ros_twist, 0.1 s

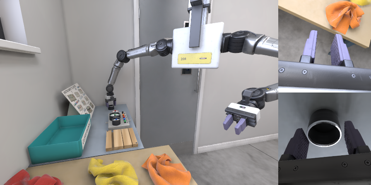R 135 -727 892, 0 1 -100, -93 37 1, 68. L 481 206 1054, 75 -43 -50, -50 -87 0, 29. Base. Camera 1034 122 1292, -84 -49 -22, -50 87 -1

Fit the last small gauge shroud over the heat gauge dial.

right_twist: {linear: {x: 0.003, y: -0.002, z: -0.014}, angular: {x: 0.02, y: 0.01, z: -0.08}}
right_gripper: {position: 0.028}
left_twist: {linear: {x: 0.000, y: 0.000, z: 0.000}, angular: {x: 0.00, y: 0.00, z: 0.00}}
left_gripper: {position: 0.029}
cmd_vel: {linear: {x: 0.000, y: 0.000}, angular: {z: 0.00}}
